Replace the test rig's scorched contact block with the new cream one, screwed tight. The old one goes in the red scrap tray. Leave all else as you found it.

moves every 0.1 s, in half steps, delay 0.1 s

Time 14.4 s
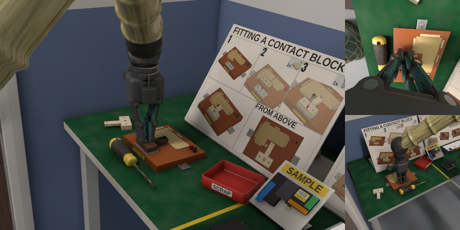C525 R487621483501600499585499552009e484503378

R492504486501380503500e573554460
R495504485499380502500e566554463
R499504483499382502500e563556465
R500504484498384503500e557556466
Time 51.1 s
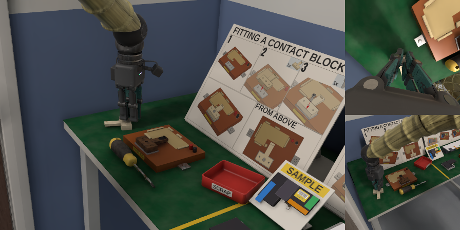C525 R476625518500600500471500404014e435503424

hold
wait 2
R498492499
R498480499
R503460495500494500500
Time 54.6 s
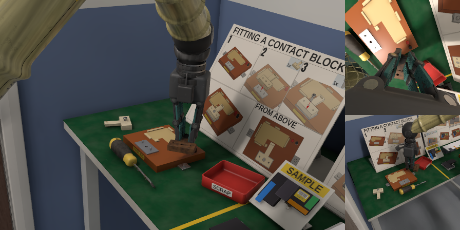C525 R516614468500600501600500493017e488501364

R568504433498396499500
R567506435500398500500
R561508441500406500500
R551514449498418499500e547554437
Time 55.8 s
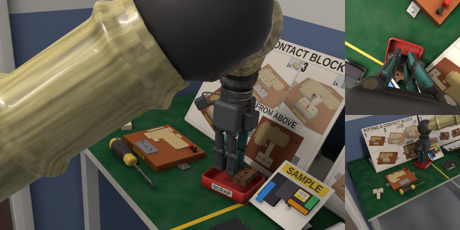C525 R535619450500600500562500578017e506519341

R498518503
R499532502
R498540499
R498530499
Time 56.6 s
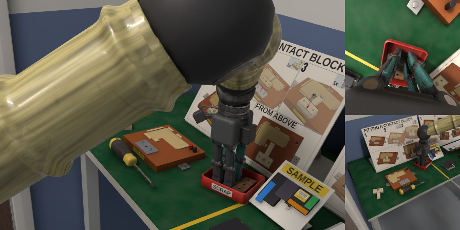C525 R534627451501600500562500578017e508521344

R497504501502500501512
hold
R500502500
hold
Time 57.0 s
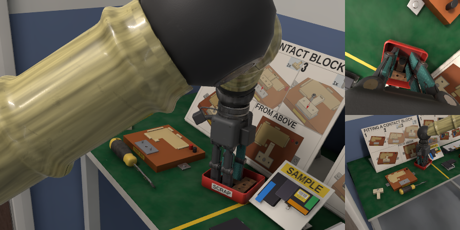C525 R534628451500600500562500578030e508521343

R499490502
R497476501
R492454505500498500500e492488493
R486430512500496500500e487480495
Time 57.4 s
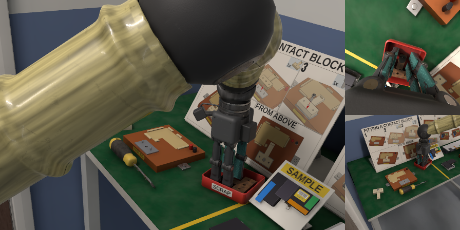C525 R534625451500600501562500579030e507520343

R462432533498488499500e482476515
R427456564498474499500e481480547
R405478586500466500500
R399488591499464502500
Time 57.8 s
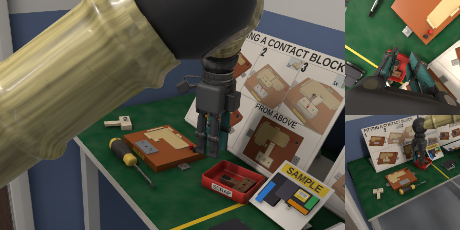C525 R523613461501600500551500586030e504516346

R400490590500464500500e480492581
R399494591500464500500e480498581
R400498590502464501500e478500584
R399500589502464501500e474502587
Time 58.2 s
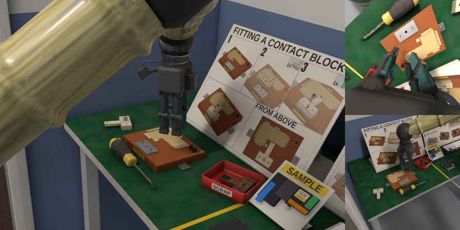C525 R502611480501600500526500597030e499514364

R398502590500464500500e472506590
R399508591500464500500
R399510591502464501500
R400510590502464501500
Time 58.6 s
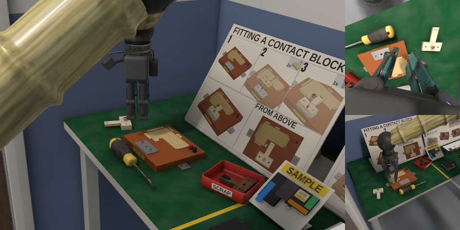C525 R480612499501600499499501600030e493514384

R411518580502468501500e469526584
R430534563502474501500
R456542539502484501500
R481536517
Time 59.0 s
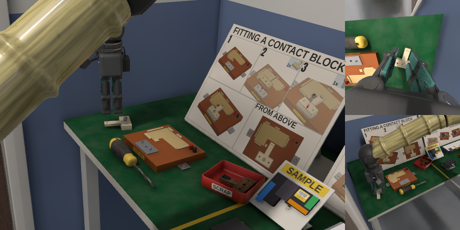C525 R463618515500600499477501597030e485519402

R498522503502498501500
hold
hold
hold
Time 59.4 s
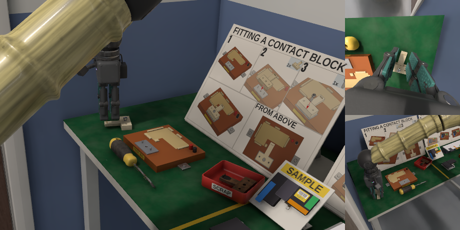C525 R462622516500600500476500597030e485521406

R500508500500500500497
R502518501
R501528503
R499530502
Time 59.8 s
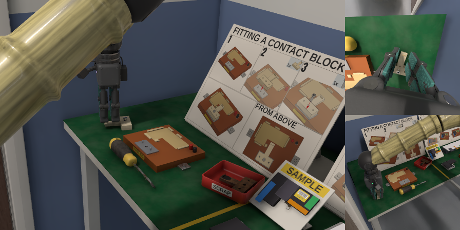C525 R462624516500600500476500597027e485522406

R500526500
R500516500
R498508499
hold
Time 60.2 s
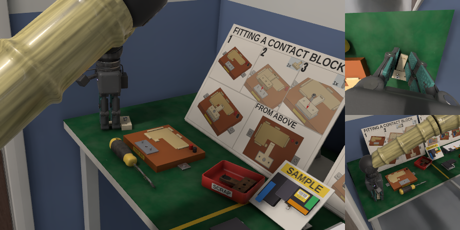C525 R462629516500600500476500597027e486524408

hold
R500498500500500500473
hold
R499500502
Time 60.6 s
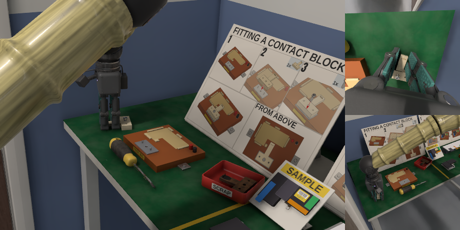C525 R462629516500600500476500597017e486524408

hold
hold
R500500500
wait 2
R500486500
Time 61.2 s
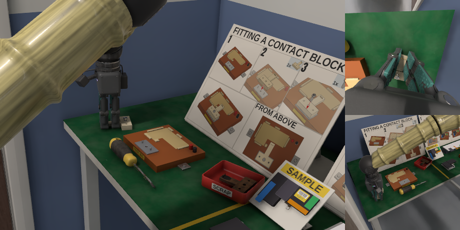C525 R462629516500600500476500597017e486524408

R500470500e502492489
R498444499e499482483
R502428497500506500500e494472478
R515436486500534500500e489462472
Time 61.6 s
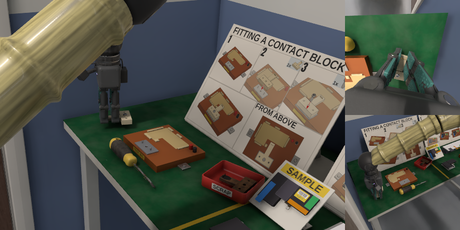C525 R462623516500600500476500597017e485522406

R529460475500566500500e485458470
R540482468500586500500e482458468
R542492464500596500500e478458471
R543496463500600500500e474458473
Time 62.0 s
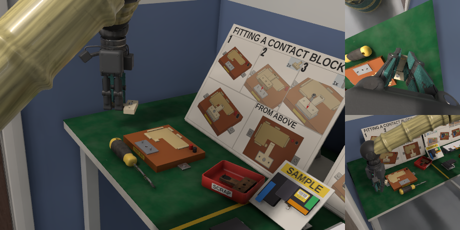C525 R467613512500600500518500598017e483514399

R545496464499600497500e472458476
R546498462498600499500e468460479
R544500461500600500500e464460483
R544502461500600500500e462462486
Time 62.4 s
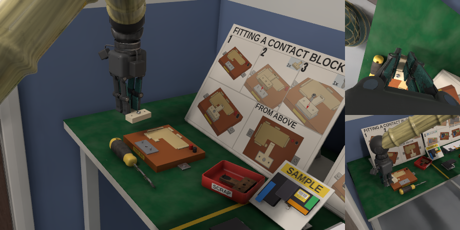C525 R477613504500600500580500560017e477505394

R543502463498600499500e460464493
R545504464498600499500
R545504464501600498500
R544506461501598498500
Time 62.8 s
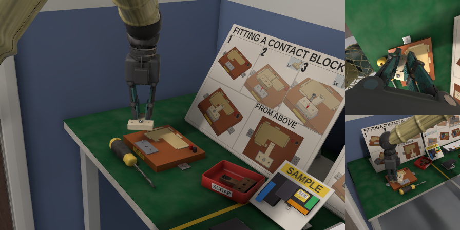C525 R487614495499600500599501488017e469497392

R543506463498596499500
R538512467498586499500
R531518474500570500500e475494515
R518520485500540500500e491502511
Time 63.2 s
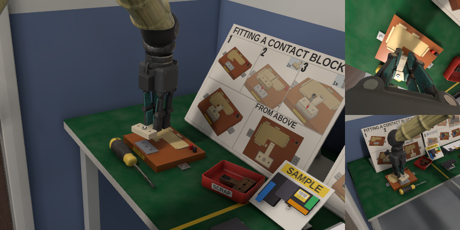C525 R496616487500600500568500427017e459492393

R506520494500514500500e499506509
Re500504507
R497504501
hold
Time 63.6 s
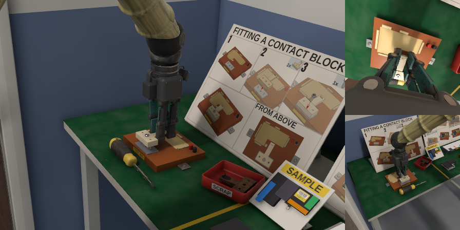C525 R498620486500600500553500415017e458493395

hold
hold
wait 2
R501502503
R501504503
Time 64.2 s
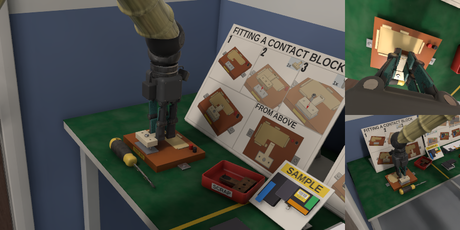C525 R498620486500600500553500416017e458493395

R499506502
R500508500
R500508500
R500510500
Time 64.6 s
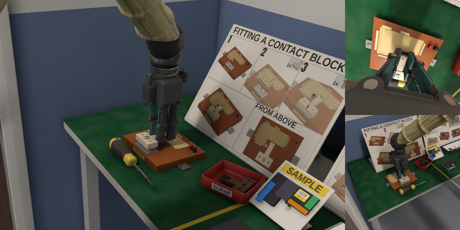C525 R498622486500600500554500416017e458494396

R498510499
R500508500
R500504500
hold
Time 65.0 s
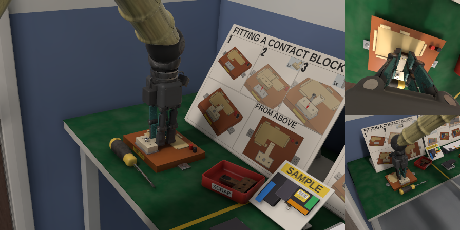C525 R498624486500600500554500416017e459494397

hold
R499500502498500499510
R499500502498500499508
hold
hold
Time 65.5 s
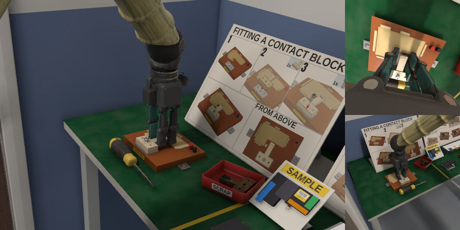C525 R498624486500600500553500416026e458494398

R499494497
R498484499
R495478501500482500500
R484478504500454500500
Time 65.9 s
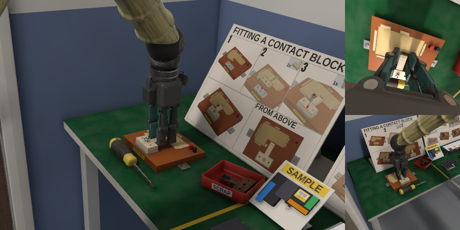C525 R498623486500600500553500416025e458494397

R475486506500426500500e541506466
R469494509500406500500
R469500505500396500500
R470500499500392500500
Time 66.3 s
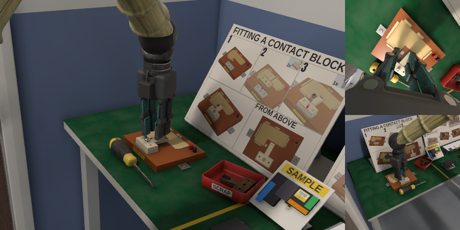C525 R493619487500600500588500452025e465495391

R475500492499392502500
R479500485499394502500e569532457
R481502484499394502500e568536456
R481500484500392500500e563536461
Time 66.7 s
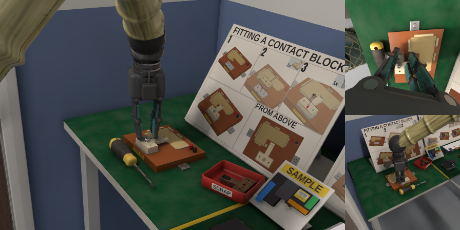C525 R487619485500600500592500540025e482502380

R483500485500392500495e559538463
R490498485499394502500e558542465
R497502482499394502500e557546466
R500502484499392502500e554546467
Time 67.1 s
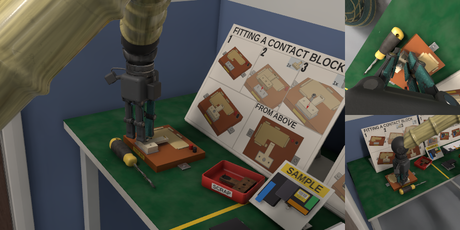C525 R485619482500600500535500594021e494510372

R502500485500392500500e551548470
R505500484500392500500e545548471
R506502485500392500500e543548474
R507502488499394502500e540546480
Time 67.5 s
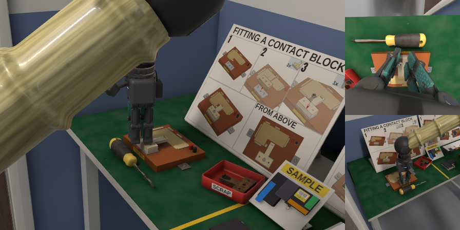C525 R485619479500600500465500594021e502518367

R510502492497394501500e535544484
R510502494500394500500e531544486
R509500496500408500500e526538488
R508500495500434500500
